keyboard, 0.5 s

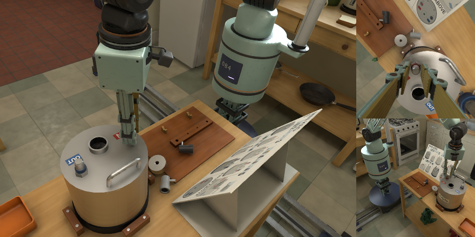R -73 463 435, 0 100 0, -6 0 -100, 29. Camera 720, 6 69 72, 100 -9 0

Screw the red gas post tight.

> x29
